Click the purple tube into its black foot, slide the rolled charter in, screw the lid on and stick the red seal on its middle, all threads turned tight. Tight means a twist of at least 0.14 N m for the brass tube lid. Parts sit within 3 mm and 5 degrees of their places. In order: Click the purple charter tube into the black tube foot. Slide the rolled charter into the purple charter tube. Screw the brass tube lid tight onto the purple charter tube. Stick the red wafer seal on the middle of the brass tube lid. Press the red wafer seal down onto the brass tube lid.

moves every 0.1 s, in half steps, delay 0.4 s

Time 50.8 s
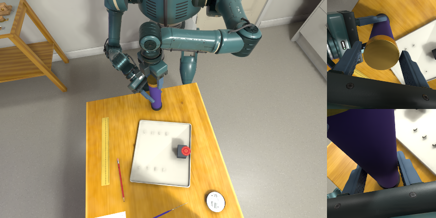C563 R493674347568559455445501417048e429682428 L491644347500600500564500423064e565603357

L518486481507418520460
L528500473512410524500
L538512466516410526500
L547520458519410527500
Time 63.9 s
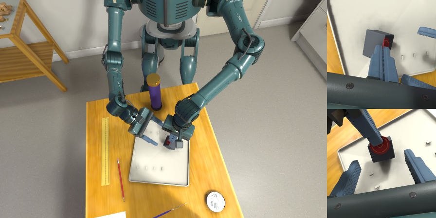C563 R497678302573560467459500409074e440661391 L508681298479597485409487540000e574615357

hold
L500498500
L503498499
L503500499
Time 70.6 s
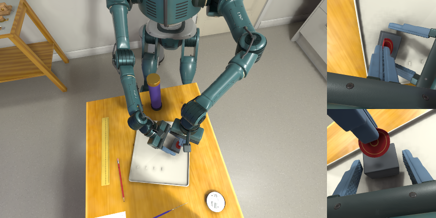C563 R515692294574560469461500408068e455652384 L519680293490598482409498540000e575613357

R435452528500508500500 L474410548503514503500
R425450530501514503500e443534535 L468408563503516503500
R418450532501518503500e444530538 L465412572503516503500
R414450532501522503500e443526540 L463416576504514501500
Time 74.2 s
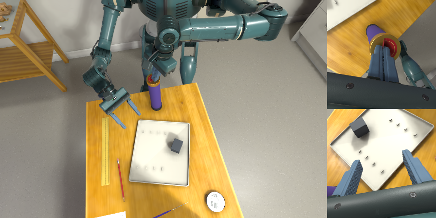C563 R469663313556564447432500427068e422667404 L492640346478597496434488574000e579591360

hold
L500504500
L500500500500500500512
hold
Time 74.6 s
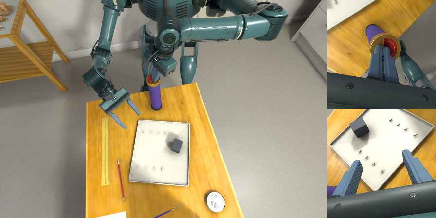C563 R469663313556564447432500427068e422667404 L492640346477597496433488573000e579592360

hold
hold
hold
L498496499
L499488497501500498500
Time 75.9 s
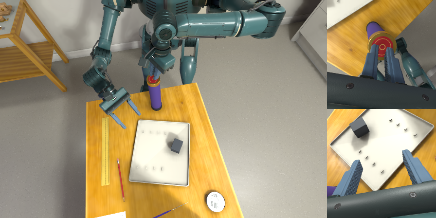C563 R469663313556564447432500427068e422667404 L491636347485599498433491574013e574588360

L501512498503500493500
L504512495501500496500
L507512494
L504512495
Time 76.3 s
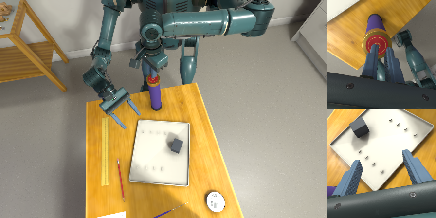C563 R469663313556564447432500427068e422667404 L489637349496600502433496574013e566587360

L503510497
L503510499
L501508498
L500508500
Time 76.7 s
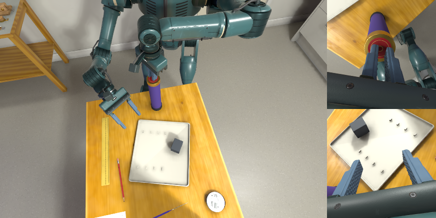C563 R469663313556564447432500427068e422667404 L490640348498600503433496574013e566588360

L500510500
hold
hold
L500496500
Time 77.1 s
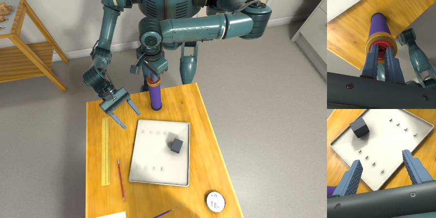C563 R469663313556564447432500427068e422666404 L491641347498600502433497574013e566589359

L500480500500500500540
L504456501493500506540
L507440505487500512540
L511444509475500520535
L514454514467500528500
L515464517464500531500
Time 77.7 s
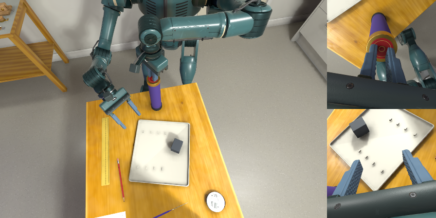C563 R469663313556564447432500427068e422667404 L491636347496600501433497574025e567586360

L513470516467500528500
L509480510477500521500e548490519
L506488507486500514500
L503496503493500506500
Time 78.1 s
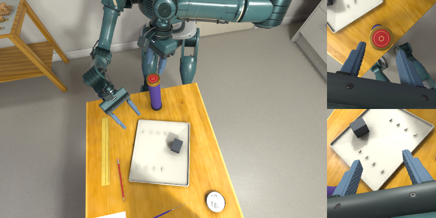C563 R469663313556564447432500427068e422667404 L494625350477595478433501574060e581581364

hold
hold
hold
hold
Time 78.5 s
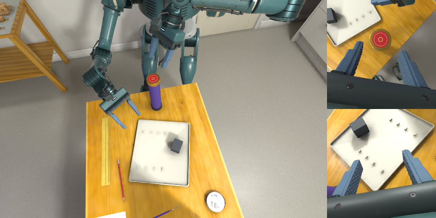C563 R469663313556564447432500427068e422667404 L495622352467588466433503574060e589580367

hold
L501502498
hold
hold
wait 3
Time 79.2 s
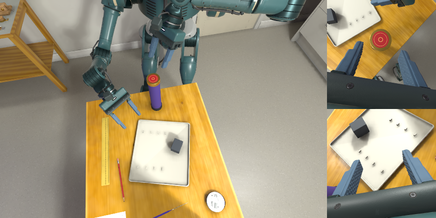C563 R469663313556564447432500427068e422667404 L495623352467588466433503574060e589580367

hold
hold
hold
hold
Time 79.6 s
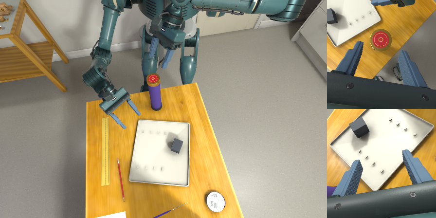C563 R469663313556564447432500427068e422667404 L495623352467588466433503574060e589580367

hold
hold
hold
hold
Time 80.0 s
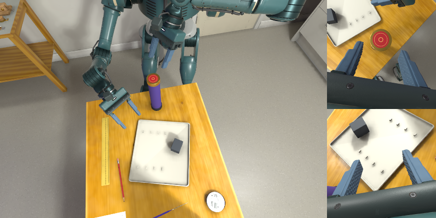C563 R469663313556564447432500427068e422667404 L495623352467588466433503574060e589580367

done
